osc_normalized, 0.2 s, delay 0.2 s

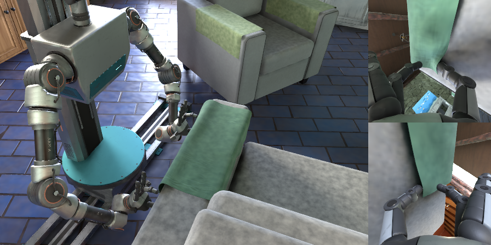R 497 -303 525, 77 1 64, -64 -2 77, 30, tips 0 -25 144, 23 99 133, 0 23 146, -23 99 133. L 485 126 544, 77 1 64, 64 2 -77, 32, tips 0 26 144, 23 -102 130, 0 -23 145, -23 -102 130. Base. Camera 843 -888 1476, -29 69 -66, 92 39 0

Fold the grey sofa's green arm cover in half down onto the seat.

[0.002, -0.001, 0.024, 0.000, 0.000, 0.000, 1.00, 0.000, 0.080, -0.037, 0.000, -0.024, 0.021, 0.000, -0.085, -0.054, 0.000, -0.024, 0.021, -0.004, -0.003, 0.015, 0.000, 0.000, 0.000, 1.00, 0.000, 0.095, 0.050, 0.000, -0.039, -0.030, 0.000, -0.158, 0.090, 0.000, -0.041, -0.033, 0.000, 0.000, 0.000]
